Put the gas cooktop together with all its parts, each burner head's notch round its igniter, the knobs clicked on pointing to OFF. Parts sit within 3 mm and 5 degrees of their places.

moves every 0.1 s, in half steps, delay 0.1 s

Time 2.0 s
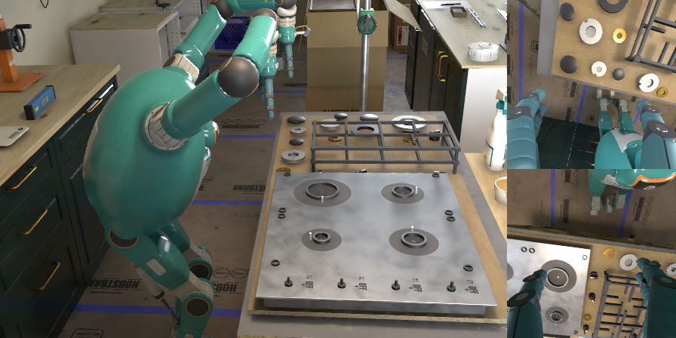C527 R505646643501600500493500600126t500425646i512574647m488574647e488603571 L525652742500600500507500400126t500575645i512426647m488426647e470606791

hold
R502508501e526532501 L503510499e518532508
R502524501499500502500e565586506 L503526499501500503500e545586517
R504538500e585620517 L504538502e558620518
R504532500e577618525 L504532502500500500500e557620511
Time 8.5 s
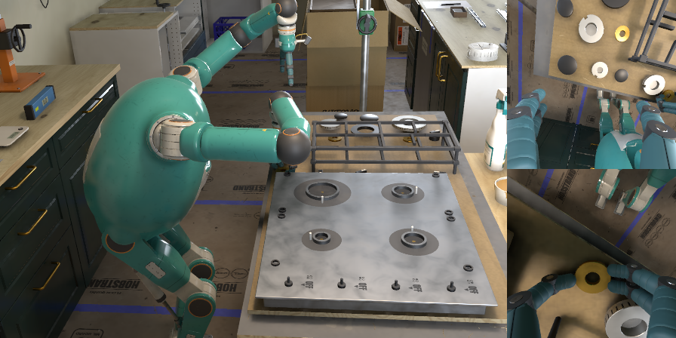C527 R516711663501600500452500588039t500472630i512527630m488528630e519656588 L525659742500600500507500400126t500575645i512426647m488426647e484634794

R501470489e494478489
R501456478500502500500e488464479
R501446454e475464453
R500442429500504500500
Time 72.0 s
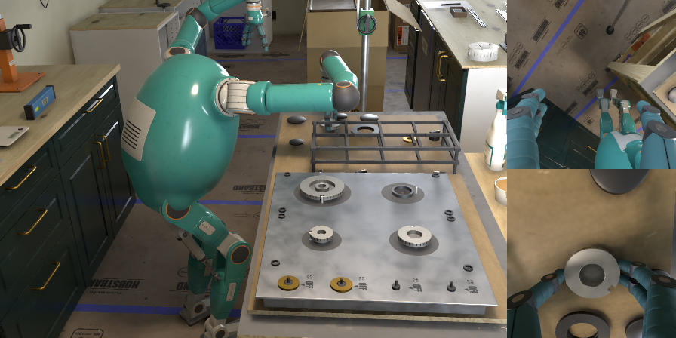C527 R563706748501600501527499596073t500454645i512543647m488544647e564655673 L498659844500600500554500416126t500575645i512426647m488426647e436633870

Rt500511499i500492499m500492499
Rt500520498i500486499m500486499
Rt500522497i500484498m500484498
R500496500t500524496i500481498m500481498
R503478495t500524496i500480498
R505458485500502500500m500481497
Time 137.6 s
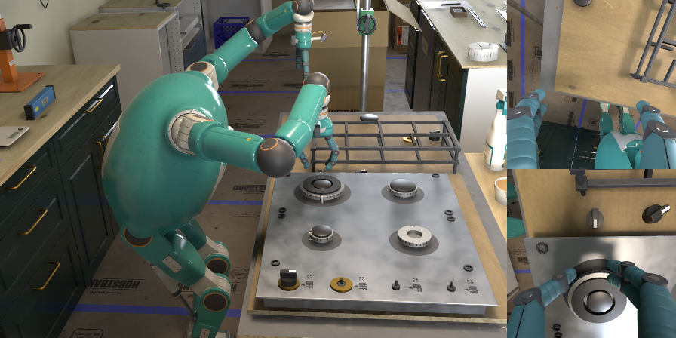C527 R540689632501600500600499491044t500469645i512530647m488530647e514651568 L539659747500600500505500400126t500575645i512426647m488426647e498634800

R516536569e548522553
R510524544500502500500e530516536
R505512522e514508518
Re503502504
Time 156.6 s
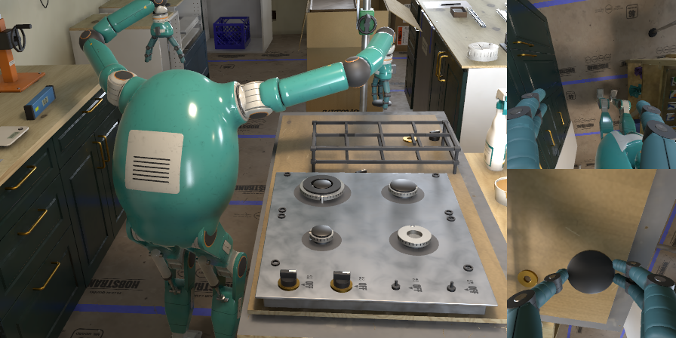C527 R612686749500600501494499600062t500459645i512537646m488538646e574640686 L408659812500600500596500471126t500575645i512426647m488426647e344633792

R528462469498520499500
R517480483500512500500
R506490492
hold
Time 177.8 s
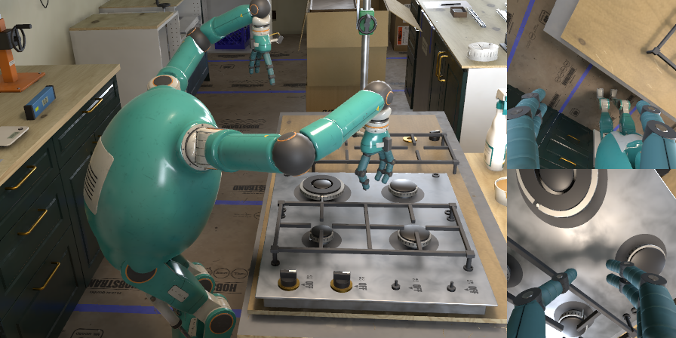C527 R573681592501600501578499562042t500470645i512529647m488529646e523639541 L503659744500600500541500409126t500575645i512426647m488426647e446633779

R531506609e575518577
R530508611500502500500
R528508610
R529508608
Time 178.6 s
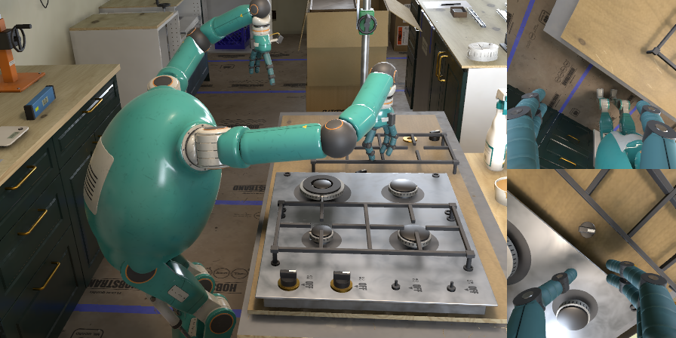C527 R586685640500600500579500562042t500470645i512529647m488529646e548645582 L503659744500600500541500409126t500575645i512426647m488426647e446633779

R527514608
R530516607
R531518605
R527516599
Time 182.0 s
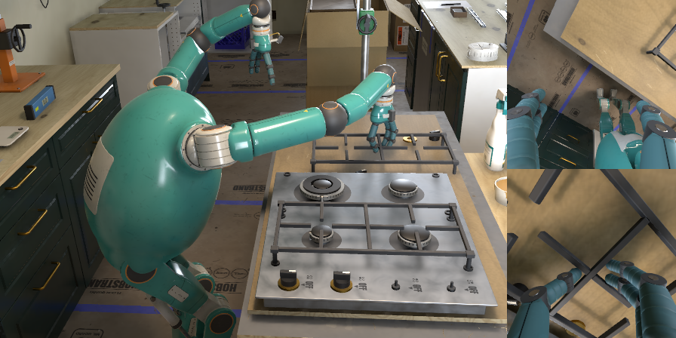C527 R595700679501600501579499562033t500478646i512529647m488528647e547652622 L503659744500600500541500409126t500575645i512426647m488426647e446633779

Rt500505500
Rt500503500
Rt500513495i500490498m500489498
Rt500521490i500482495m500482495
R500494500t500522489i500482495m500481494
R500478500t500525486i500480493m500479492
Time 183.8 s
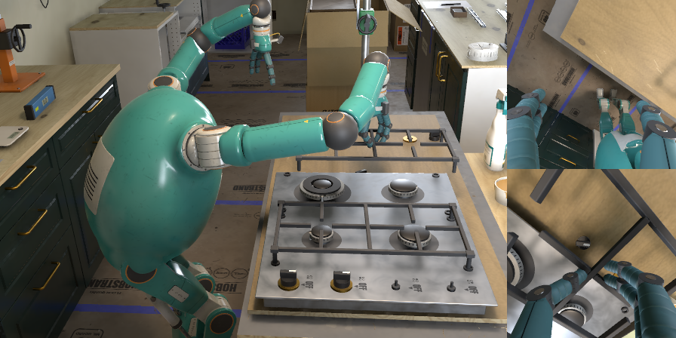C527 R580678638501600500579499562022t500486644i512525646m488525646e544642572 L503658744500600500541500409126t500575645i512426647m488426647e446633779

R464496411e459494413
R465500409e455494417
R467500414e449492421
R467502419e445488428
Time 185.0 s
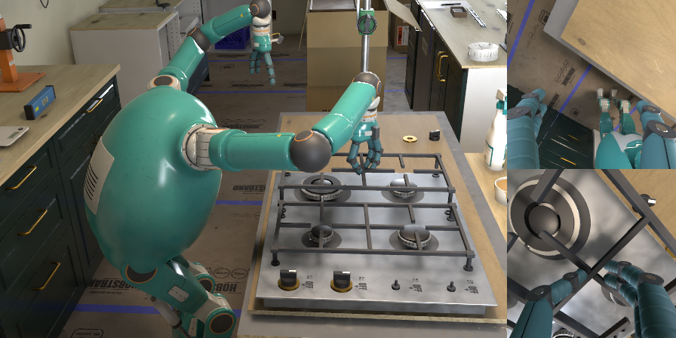C527 R568681605500600500579500562022t500486644i512525646m488525646e526639544 L503659744500600500541500409126t500575645i512426647m488426647e446633779

R497490501
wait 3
R498502499
R497516496503500499500
R497522496504500497500
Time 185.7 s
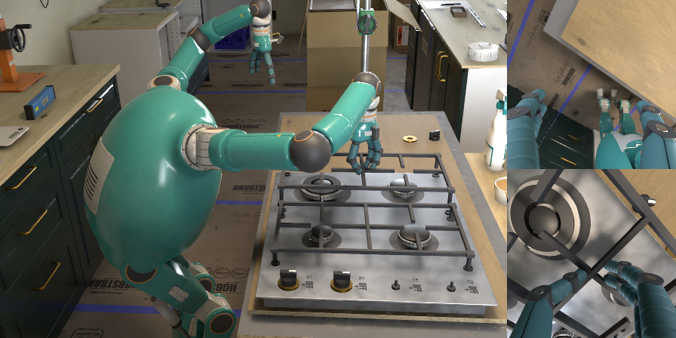C527 R567683605501600501579499562022t500486644i512525646m488525646e525639543 L503659744500600500541500409126t500575645i512426647m488426647e446633779

R498518499
R498512499
R497506501
R497498501
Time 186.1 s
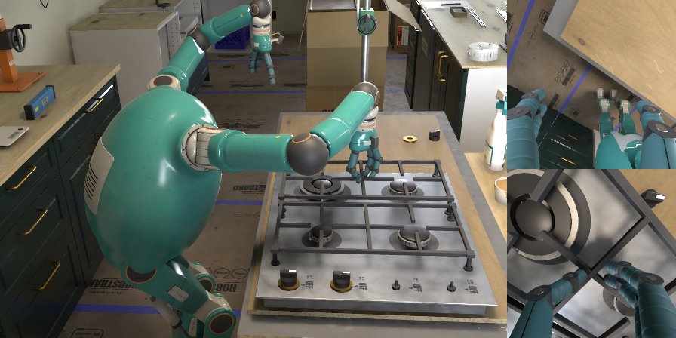C527 R567688604502600502579497562022t500486644i512525646m488525646e524640542 L503659744500600500541500409126t500575645i512426647m488426647e446633779

Rt500535476
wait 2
R498500499t500520490i500482494m500481494
Rt500501500i500499500m500499500
R498498499t500499500i500501500m500501500
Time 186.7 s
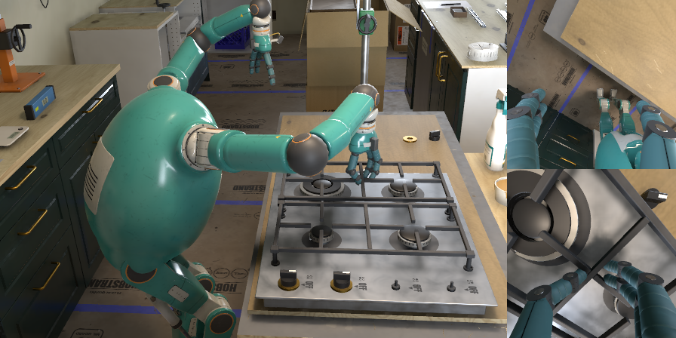C527 R567689604502600502579497562023t500485644i512525646m488525646e524640542 L503659744500600500541500409126t500575645i512426647m488426647e446633779

R500496500t500498500i500502500m500502500
R500486500t500497500i500503500m500503500
R500474500t500490500i500505500m500505500
R506464505t500487500i500506500m500505500
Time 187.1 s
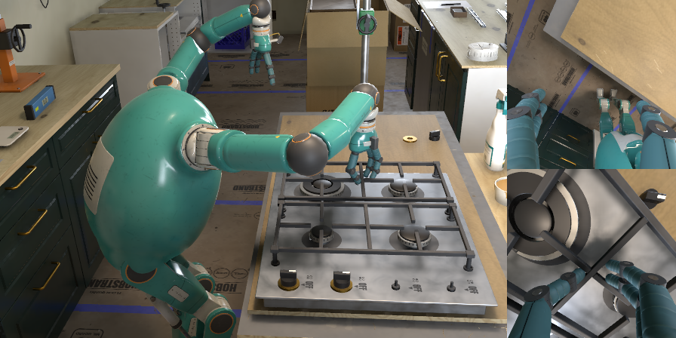C527 R567686604502600502579497562031t500481645i512529646m488529647e524639542 L503659744500600500541500409126t500575645i512426647m488426647e446633779

R515458511t500490501i500502500m500502500
R517466515i500498500m500498500
R517480515i500496500m500497500
R511492510
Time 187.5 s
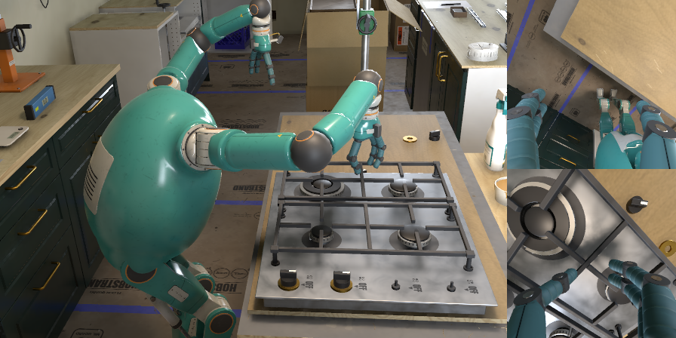C527 R570679607502600502579498562044t500470645i512531646m488531647e529640546 L503659744500600500541500409126t500575645i512426647m488426647e446633779

hold
hold
hold
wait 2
R503502499
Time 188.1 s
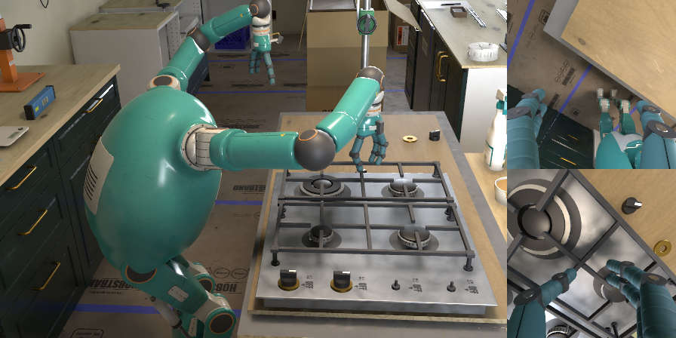C527 R571678607502600502579497562043t500470646i512529646m488529647e529640547 L503659744500600500541500409126t500575645i512426647m488426647e446633779

hold
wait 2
Rt500498501i500502501m500502501
Rt500487503i500513503m500513503
Rt500475504i500528503m500528503
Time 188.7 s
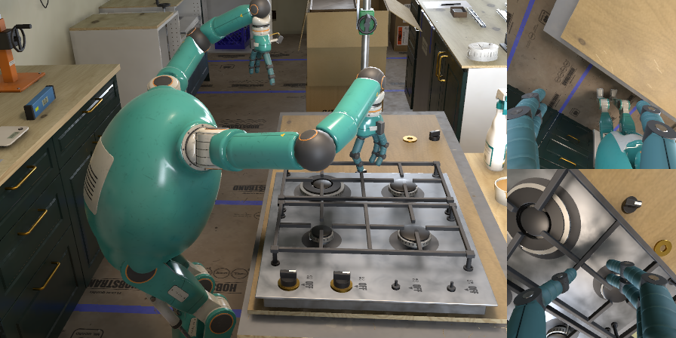C527 R571678607502600502579497562045t500468646i512530647m488531647e529640547 L503659744500600500541500409126t500575645i512426647m488426647e446633779

Rt500465500i500534500m500537499
Rt500470497i500531497m500532496
Rt500479496i500520497
Ri500510498m500508498
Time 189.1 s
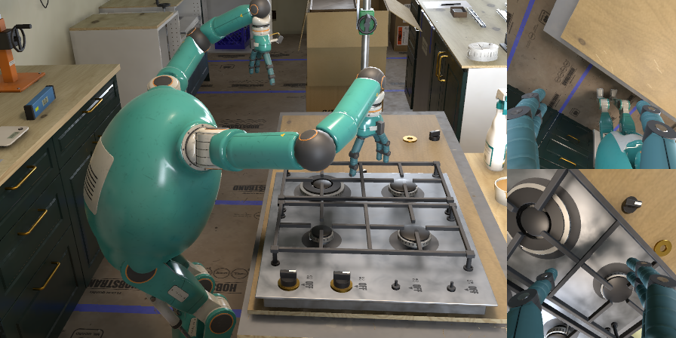C527 R571678607502600502579497562120t500432647i512568648m488569648e529640547 L503659744500600500541500409126t500575645i512426647m488426647e446633779

hold
hold
R516502512500508500500t500509500i500492500m500491500
R536504528500520500500t500512500i500488500m500488500
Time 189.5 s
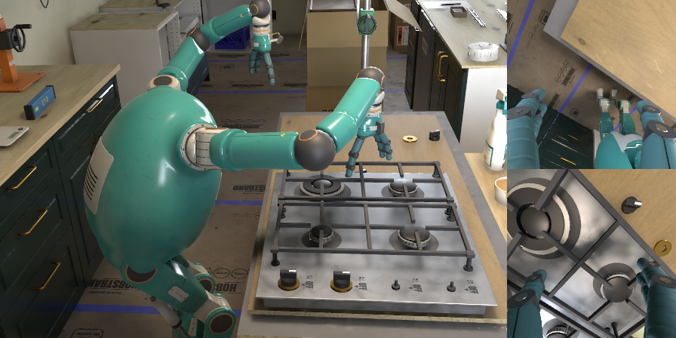C527 R572678608502600502579497561126t500425646i512573647m488573647e530640548 L503659744500600500541500409126t500575645i512426647m488426647e446633779

R560506546499532502500t500511500m500489500e545508559
R578508560499542502500t500508499i500491499m500489499
R585508568498548499500t500507500i500490500m500489500
R588510567498548499500t500506500i500489500m500488500
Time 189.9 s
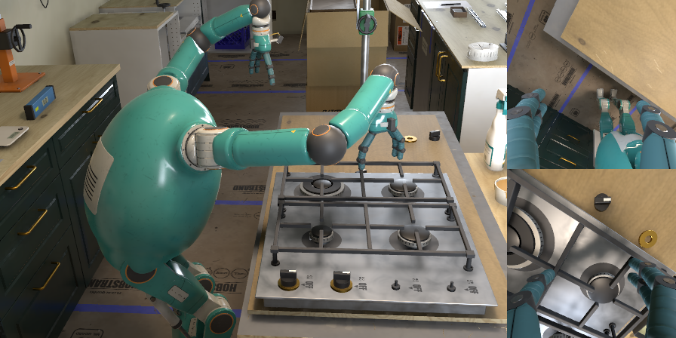C527 R586680618500600501592499538102t500439646i512559647m488557647e541643565 L503659744500600500541500409126t500575645i512426647m488426647e446633779

R590508568499550497500t500506500i500489500m500487499
R586514566499548497500t500507499i500489498m500488495
R573538556498542499500t500507499i500489493m500488489
R557560544499532497500t500508500i500488488m500489487
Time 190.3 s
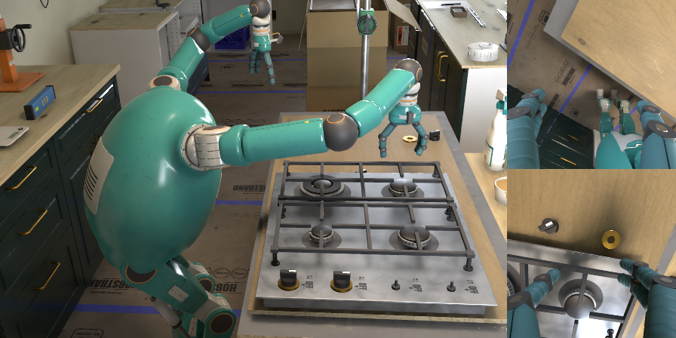C527 R604683633500600500600500503078t500448645i512545646m488541643e549645589 L503659744500600500541500409126t500575645i512426647m488426647e446633779

R539560529501522498500t500509497i500491489m500496493
R526544516501514498500t500509493i500496493m500497494
R514522509t500509490i500498495m500499497
Rt500507491
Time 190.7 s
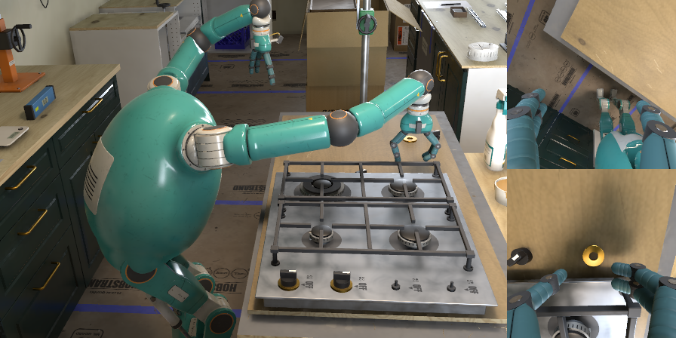C527 R612694639500600500599500488057t500459641i512534634m488533632e550649598 L503659744500600500541500409126t500575645i512426647m488426647e446633779

R500500500i500499498
Rt500503495
Rt500503498i500498500m500498500
Rt500506501i500494499m500494499
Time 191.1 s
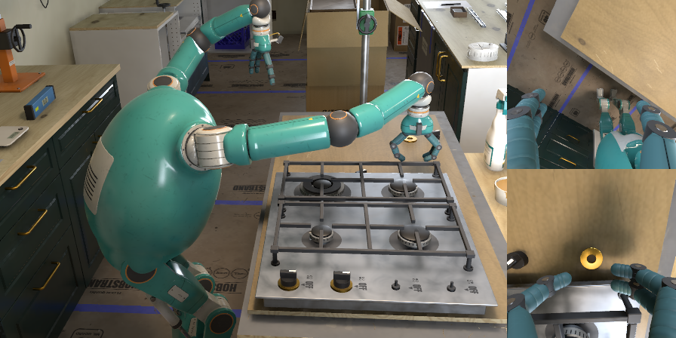C527 R612694639501600500599499488050t500465632i512532631m488533631e550649598 L503659744500600500541500409126t500575645i512426647m488426647e446633779

R500502500t500500499i500501500m500500501
R500518500t500499498i500502500m500502500
R500534500e503510495
R500552500e503518493
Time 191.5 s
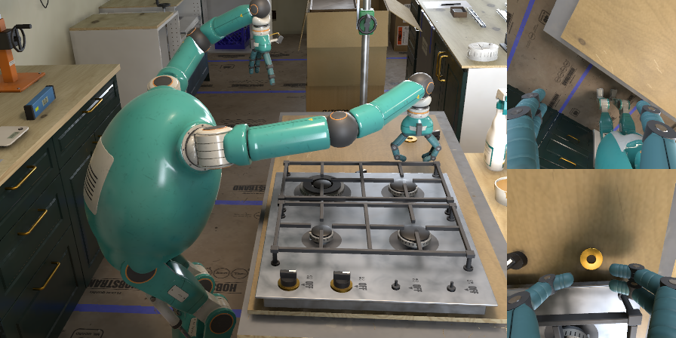C527 R612697639501600500599499489048t500467631i512532631m488532631e550651597 L503659744500600500541500409126t500575645i512426647m488426647e446633779

R500560500
R500560500
R500548500
R499534502
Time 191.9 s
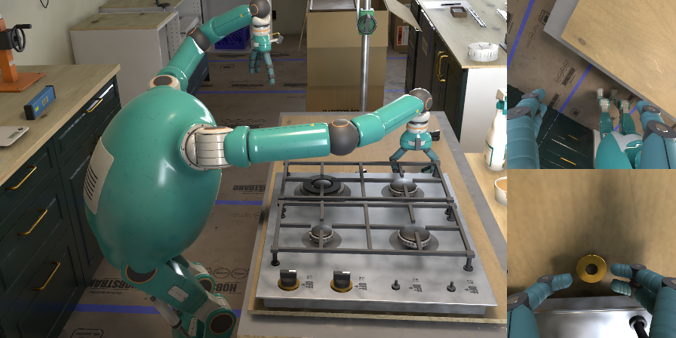C527 R612709639501600500599499488049t500467630i512532631m488533631e551657595 L503659744500600500541500409126t500575645i512426647m488426647e446633779

R499520502
R500510500
hold
Ri500500501m500500501
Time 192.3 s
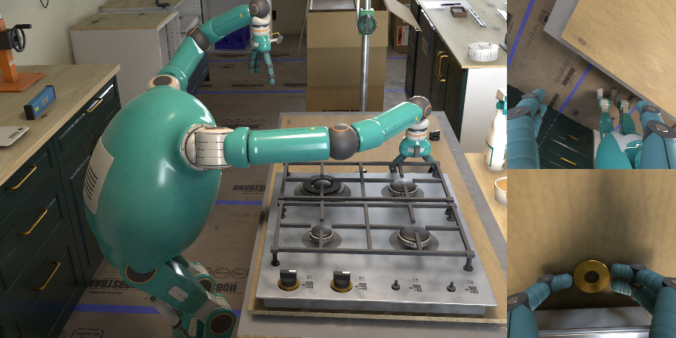C527 R612712639501600500599499488049t500467629i512532630m488533630e551658595 L503659744500600500541500409126t500575645i512426647m488426647e446633779

Rt500500501
Rt500504500i500496500m500495500
Rt500505500i500495500
Ri500495500m500495500
Rt500506500i500495500m500495500
Rt500502500i500499500m500499500
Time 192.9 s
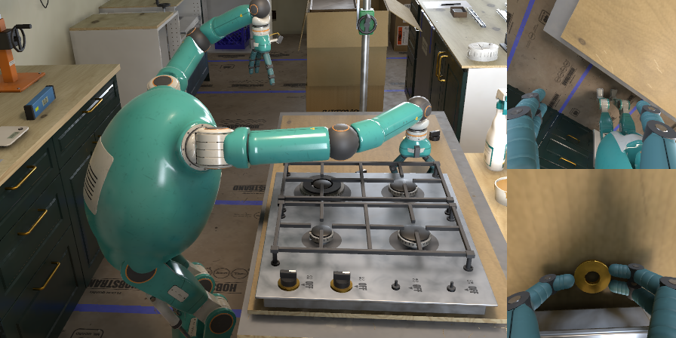C527 R612712639501600500599499488041t500470629i512529630m488528630e551658595 L503659744500600500541500409126t500575645i512426647m488426647e446633779

Rt500506498i500497499m500497499
Rt500509497i500494498m500494498
Rt500510497i500492498m500492498
hold
R500504500
R500502500
R500500500
R500496500
R500492500
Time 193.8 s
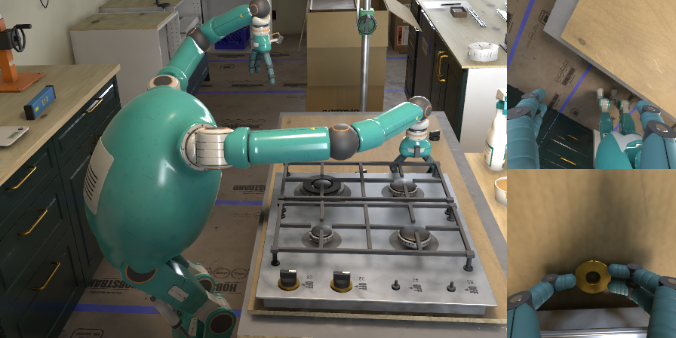C527 R612712639501600500599499489040t500472629i512528630m488528630e551658595 L503659744500600500541500409126t500575645i512426647m488426647e446633779

R500486500
R500472500
R500454500
R500434500
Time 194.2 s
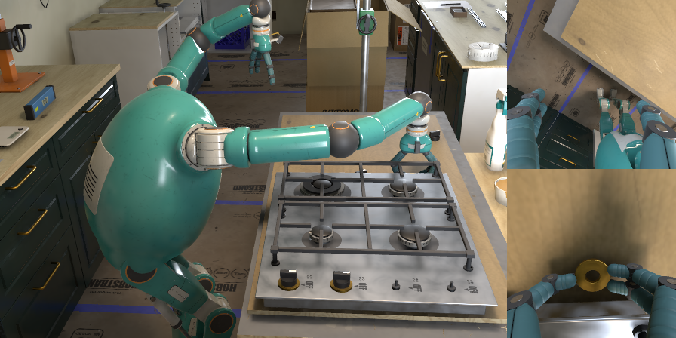C527 R612706639501600500599499489039t500472630i512528630m488528630e551655596 L503659744500600500541500409126t500575645i512426647m488426647e446633779

R499420497
R496416489
R492422474e495454487
R482448443499502502500
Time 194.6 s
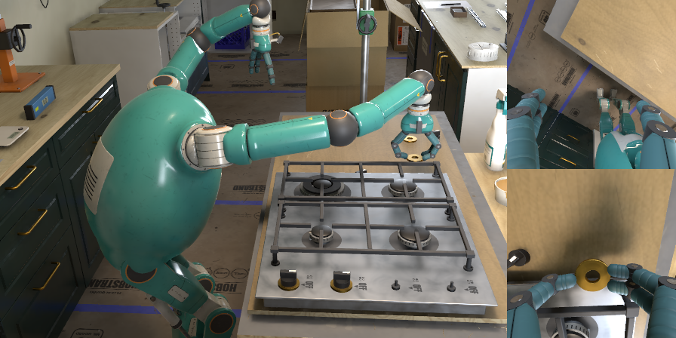C527 R611688636501600500599499489039t500472630i512528630m488528630e550646596 L503659744500600500541500409126t500575645i512426647m488426647e446633779

R473478415499504502500
R469498400500504500500
R468500399500504500500
R467500401
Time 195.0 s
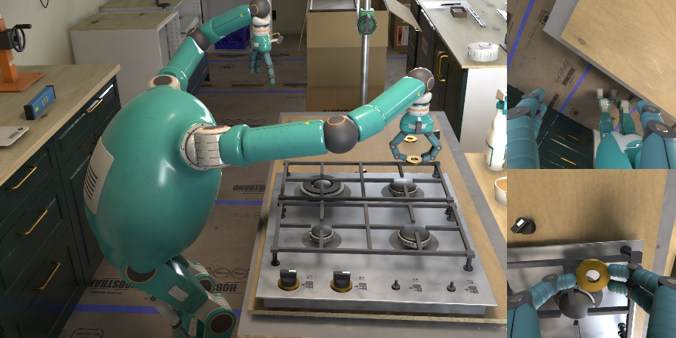C527 R605685616501600500599499486039t500472630i512528630m488528630e545645573 L503659744500600500541500409126t500575645i512426647m488426647e446633779

R469500402501504503500
R469498400
R468500399500504500500
R467500401500504500500
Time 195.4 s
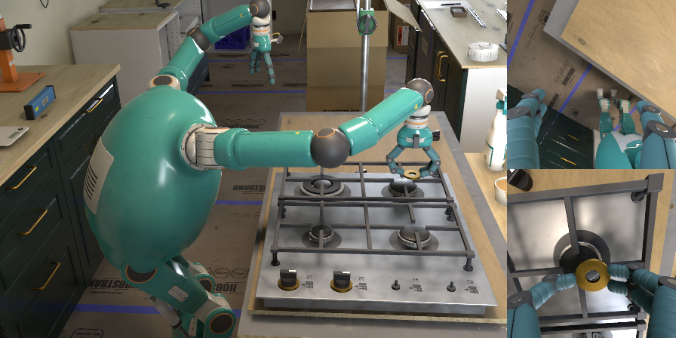C527 R598686594501600500599499483039t500472630i512528630m488528630e536644554 L503659744500600500541500409126t500575645i512426647m488426647e446633779

R469498402
R469498402499502502500
R469500400499504502500
R468500399500504500500
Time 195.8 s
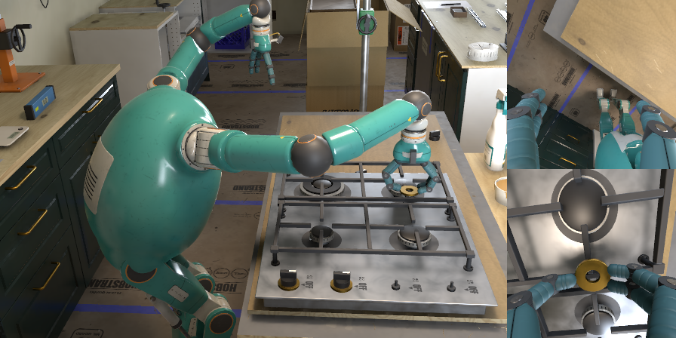C527 R591686572500600500598500481039t500472630i512528630m488528630e524641541 L503659744500600500541500409126t500575645i512426647m488426647e446633779

R468498399500504500500
R469498402500504500500
R469500402499504502500
R469500400499504502500
